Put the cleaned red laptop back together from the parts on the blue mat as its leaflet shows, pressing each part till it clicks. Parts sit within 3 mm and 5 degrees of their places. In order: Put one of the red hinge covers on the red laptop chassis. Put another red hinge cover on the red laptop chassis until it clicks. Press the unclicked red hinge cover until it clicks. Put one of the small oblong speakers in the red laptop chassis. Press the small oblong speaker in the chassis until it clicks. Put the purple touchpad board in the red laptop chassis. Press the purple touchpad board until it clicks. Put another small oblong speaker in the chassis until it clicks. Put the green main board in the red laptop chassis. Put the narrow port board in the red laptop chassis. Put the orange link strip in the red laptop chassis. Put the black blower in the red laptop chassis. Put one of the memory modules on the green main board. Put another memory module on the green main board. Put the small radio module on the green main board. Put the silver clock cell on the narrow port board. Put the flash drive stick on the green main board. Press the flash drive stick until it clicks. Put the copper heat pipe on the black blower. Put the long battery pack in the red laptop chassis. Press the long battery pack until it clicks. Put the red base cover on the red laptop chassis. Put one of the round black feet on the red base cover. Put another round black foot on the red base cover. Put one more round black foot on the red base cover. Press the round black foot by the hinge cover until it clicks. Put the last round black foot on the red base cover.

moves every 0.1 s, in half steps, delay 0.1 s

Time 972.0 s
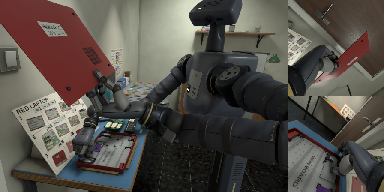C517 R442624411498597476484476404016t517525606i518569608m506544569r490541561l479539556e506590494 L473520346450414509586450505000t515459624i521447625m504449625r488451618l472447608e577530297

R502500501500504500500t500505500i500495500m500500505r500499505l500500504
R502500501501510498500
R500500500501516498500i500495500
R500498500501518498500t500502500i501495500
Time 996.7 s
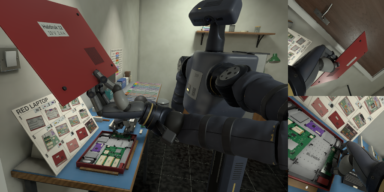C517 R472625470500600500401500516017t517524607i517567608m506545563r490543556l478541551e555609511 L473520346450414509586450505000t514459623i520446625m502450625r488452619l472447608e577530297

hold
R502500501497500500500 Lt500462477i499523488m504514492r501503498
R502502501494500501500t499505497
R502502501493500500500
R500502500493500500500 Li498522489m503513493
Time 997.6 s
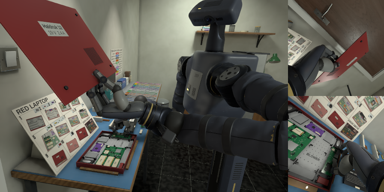C517 R472625470500600492401502516017t516524607i517567608m506545563r490543556l478541551e557609513 L473520346450414509586450505000t514459624i522447625m502450625r488452619l472447608e577530297

R500502500496500499500
R500504500494500501500 Li497521490m500511495r500504497
R502508501 Lm499510495
R502508501
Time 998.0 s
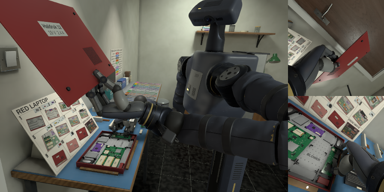C517 R473626469501599489401503516017t516524607i517567608m506545563r490543556l478541551e558609513 L473520346450414509586450505000t515459624i522447625m506449625r488452619l472447608e577530297

hold
R499502502 Lt500462477i497521489m500511494r501503498
hold
hold
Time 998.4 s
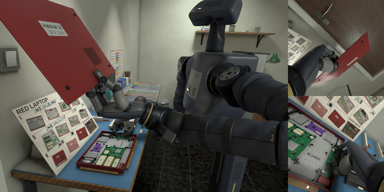C517 R473627469501599488401503516017t517524607i517568608m506545563r490543556l478541551e559609513 L473520346450414509586450505000t515459624i522447625m505449626r488451618l472447608e577530297

hold
Rt500502499i501496499
Rt499500500i500499500
Rt500498500i500502500
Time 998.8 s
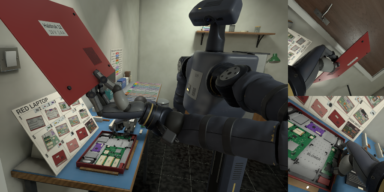C517 R473627470501599488401503516017t517524607i518568609m506545563r490543556l478541551e559609513 L473520346450414509586450505000t515459624i522447625m506449626r488451618l472447608e577530297

Rt499497500i499503500
Rt499496500i499504500
Rt500499500i500504500m500499504r500498502l500499502
Ri500502499m500499506r500498506l500499503
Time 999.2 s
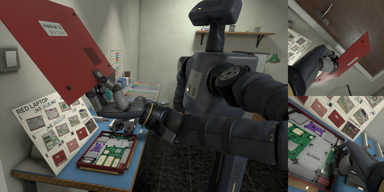C517 R472627470501599488401503516022t516520607i517571609m506544563r490542556l478541552e559609513 L473520346450414509586450505000t515459624i522447625m506449626r488451618l472447608e577530297

Rm500500507r500500505l501497504
R500496500m500500506r500499503l501499505
R500488500m500500505r500500502
R500486500m500500504r500500502l500501503
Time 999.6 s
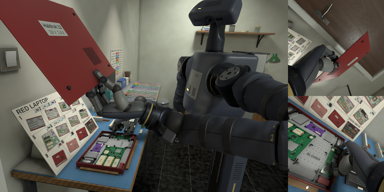C517 R473626470501599488401503516021t517521607i517572608m506544572r490541562l479539557e558609513 L473520346450414509586450505000t515459624i522447625m506449626r488451618l472447608e577530297

Rr500501503l500500502
Rr500500502
Rr500500502
Rr500499501
R502500501500496500500t501505500i501495500r500499501 Lt501462477r501504497
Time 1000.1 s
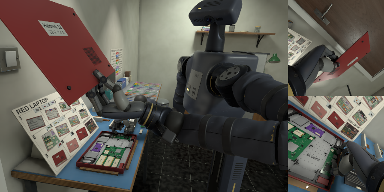C517 R472625470501599488401503516021t517521607i517572608m506544574r490541565l479539559e558609513 L473520346450414509586450505000t515459624i522447625m506449626r488451618l472447608e577530297

R500500500501490498500
R500500500502486497500i500495500
R500500500502484497500i500495500
R501498498502484497500t500501499i500495500
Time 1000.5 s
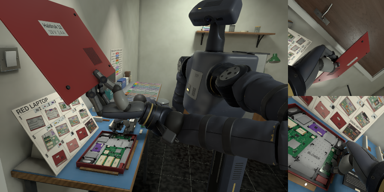C517 R473625470503599490400504508014t517526607i517567608m506544574r490540566l479539559e557608515 L473520346450414509586450505000t515459624i522447625m506449625r489451617l472447608e577530297

R501498498504482498500t500502499i501495500
R501500498504482498500t500503500i501495500
R500500500502482497500t500504500i501495500
R498500499502482497500t500504500i500495500
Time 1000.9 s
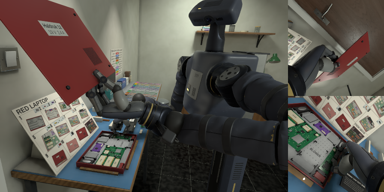C517 R473625469507600493400506493007t517529606i518560608m506544574r490540566l479539559e554607519 L473520346450414509586450505000t516459624i522447625m506449625r489451617l472447608e577530297

R498500499504484498500t500504500i500495500
R501500498504484498500t500503500i500495500
R501500498502482497500t500503500i501495500
R500500500502482497500t500504500i501495500
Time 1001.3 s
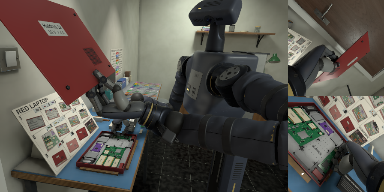C517 R473625469509600497402508480000t517534606i519554608m506544574r490540566l479539559e551605522 L473520346450414509586450505000t516459624i522447625m506449625r489451617l472447608e577530297

R500498500504482498500t500504500
R501500498504482498500t500504500
R501500498502482497500t500503500
R501498498502484497500t500504500
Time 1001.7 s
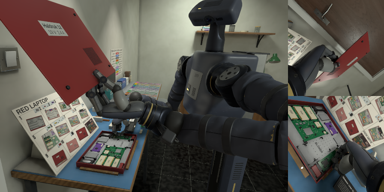C517 R473625469511599501406510469000t517538607i520551608m506544574r490540566l479539559e548604524 L473520346450414509586450505000t516459624i522447625m506449625r489451617l472447608e577530297

R500500500502484497500t500505500 Lt502462477m499512493r500503498
R500500500504482498500t500502498i500497498
R500500497504482498500t500502498m500500498r500500498l500500499
R501500498502482497500t501502498m500500497r500500497l500500497
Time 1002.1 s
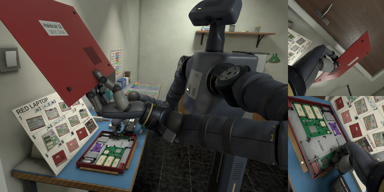C517 R473625469512599506412514455000t517540606i519551608m506544574r490540565l479539559e544602527 L473520346450414509586450505000t516459624i522447625m509449625r488452617l472447608e577530297

R501500498502482497500m500500497
R501498498504484498500m500500497r500501498l501501498
R501500498504484498500m500500497r500501498l501501498
R501500498502482497500
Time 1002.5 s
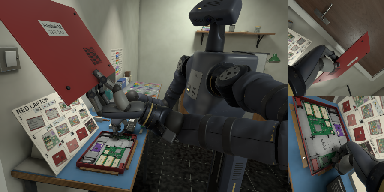C517 R473625469513599510417516446000t517540606i519551608m506544570r490541562l479540556e542601528 L473520346450414509586450505000t516459624i522447625m508449625r488452617l472447608e577530297

R500500497502482497500l500500499
R500500500504482498500t500502499i500498499
R500500500504482498500
R501500498502484497500r499500499
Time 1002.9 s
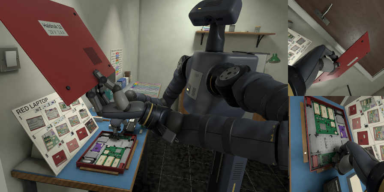C517 R473625469513598515427520434000t517540606i519551608m506544569r491541561l479540555e538599530 L473520346450414509586450505000t516459624i522447625m508449625r488452617l472447608e577530297

R501500498502484497500 Lt502462477i497520490m497513493r500502499
R501500498504482498500i500499499
R501500498504482495500
R501500498504482495500 Lm503511494
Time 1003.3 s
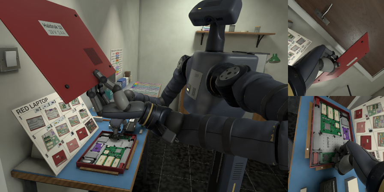C517 R474625468514597519437524426000t517540606i519551608m506544569r490541560l479540555e535597530 L473520346450414509586450505000t516459624i522447625m501450625r488452617l472447608e577530297

R500498500504482498500
R501500498504484498500
R501500498502484497500
R501500498502482497500
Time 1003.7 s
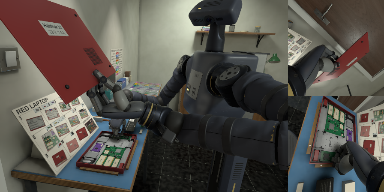C517 R474625468513596524448527419000t517540606i519551608m506544569r490541560l479540555e532596530 L473520346450414509586450505000t516459624i522447625m501450625r488452617l472447608e577530297

R500500500504482498500
R501500498504482498500
R501500498502482497500
R501500498502484497500
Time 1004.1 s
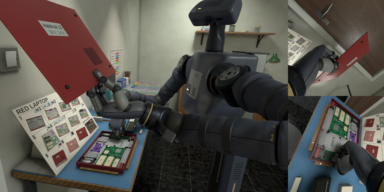C517 R474625468511595528460530413000t517540606i519551608m506544569r490541560l479540555e529594530 L473520346450414509586450505000t516459624i522447625m502450625r488452617l472447608e577530297

R503500500504484498500t500501499
R503500500504482498500 Lt502462477i497521489m503512493
R501498498502482497500
R501498498502484497500
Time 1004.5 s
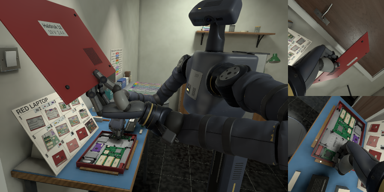C517 R474625468508594532473533410000t517539606i519551608m506544569r490541560l479540555e526593530 L473520346450414509586450505000t516459624i521447625m508449625r488452617l472447608e577530297

R501500498502484497500
R501500498504484498500
R501500498503488500500
R501504498501492498500
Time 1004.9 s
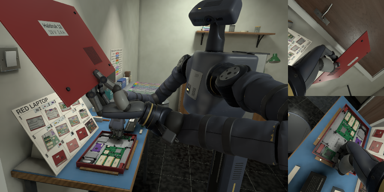C517 R474625468506593535483536408000t517539606i519551608m506544569r490541560l479540555e524592529 L473520346450414509586450505000t516459624i521447625m508449625r488452617l472447608e577530297

R500510500
R500512500t501502499
R502512501
R502512501
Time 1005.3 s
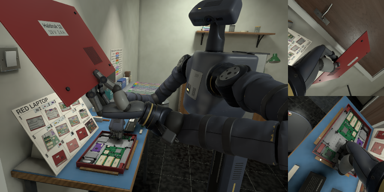C517 R474627467506593535485536408000t517539606i519550607m506544568r490541560l479540555e524592529 L473520346450414509586450505000t516459624i521447625m508449625r488452617l472447608e577530297

R500516503
R502518504t500502499
R502520504t502512494i502492495
R502520504t503521487i504485489m500500499
